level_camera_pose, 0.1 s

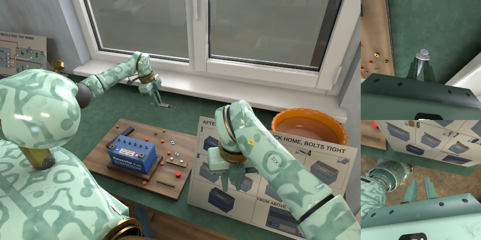R 85 544 368, 1 100 0, 100 -1 4, 21. L -156 698 929, 23 97 -10, 38 0 93, 15. Base. Camera 772, -5 66 75, 100 8 0
R521636342501600500600499504021 L461674482523597490538500593015 B500500500

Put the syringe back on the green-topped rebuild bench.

L461683482524597491538500593000
